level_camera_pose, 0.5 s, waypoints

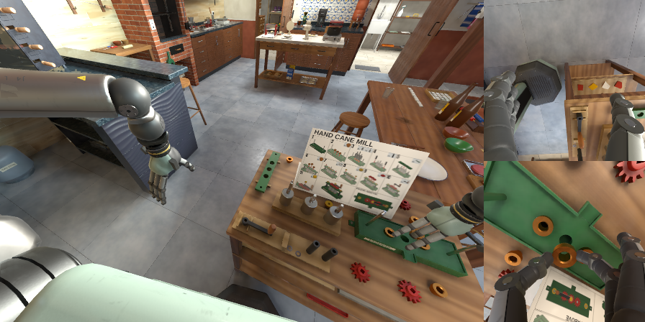R 622 582 211, -2 100 2, -95 -1 -31, 29, tips 0 -24 144, 23 78 145, 0 23 146, -23 86 142. L -230 455 338, 1 100 0, 54 -1 84, 126, tips 0 76 145, 23 -74 147, 0 -74 147, -23 -74 147. Base. Camera 678, 0 72 69, 100 0 0
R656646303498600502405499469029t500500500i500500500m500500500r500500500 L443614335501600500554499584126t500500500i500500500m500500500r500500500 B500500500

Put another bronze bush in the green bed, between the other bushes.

R655654303498600501405499469014t500515495m500477492r500503497
